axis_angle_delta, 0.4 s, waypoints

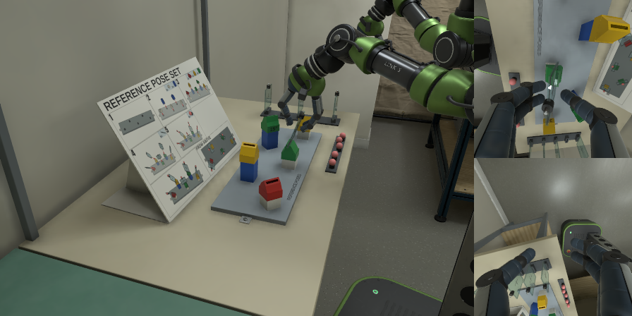R 396 -412 181, -4 9 -99, -99 -10 3, 54, tips 0 -36 145, 12 35 146, -12 35 146. L 373 163 145, 16 -5 -99, 96 25 15, 23, tips 0 20 145, 12 -19 146, -12 -19 146. Base. Camera -48 1041 550, 51 -72 -47, -82 -57 0

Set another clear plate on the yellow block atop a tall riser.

right position: 0.0 0.0 0.0; gripper: 5.5; thumb: 0.0 0.0 0.0; index: 0.0 0.1 0.0; middle: 0.0 0.1 0.0
left position: -0.9 -0.9 4.6; rotation: -0.59 0.81 0.01 0.5; gripper: 2.3; index: 0.0 -0.1 0.0; middle: 0.0 -0.1 0.0
base: 0.0 0.0 0.0
